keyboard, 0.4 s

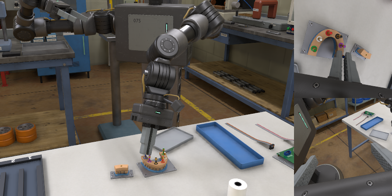R -271 140 1212, 89 42 -18, -15 -10 -98, 110. L -2 430 700, -18 88 -43, -84 -37 -40, 6. Camera 480, 0 37 93, 100 0 0

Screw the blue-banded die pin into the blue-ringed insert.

L> f1 k1 e4 l2 z6
